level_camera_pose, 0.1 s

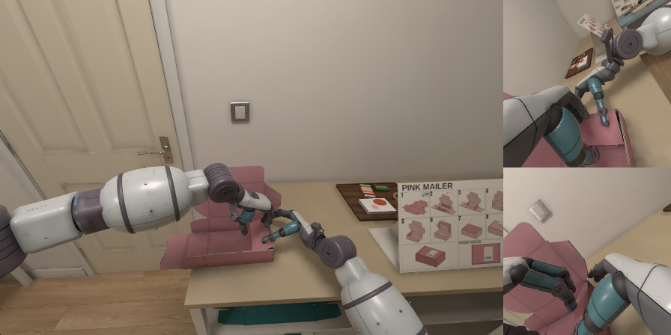R 67 580 535, -91 37 20, 23 5 97, 119, tips 21 -11 152, 30 128 154, 6 130 155. L 14 538 493, -5 100 7, -87 -1 -49, 63, tips 22 -16 153, 30 -100 155, 6 -100 155. Base. Camera 1455, 0 52 85, 100 0 0
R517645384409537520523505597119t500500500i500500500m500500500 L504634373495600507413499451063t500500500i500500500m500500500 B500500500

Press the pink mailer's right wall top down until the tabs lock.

R517647384409537520522503597105t493504500i500501500 L506634375498599513406503465063
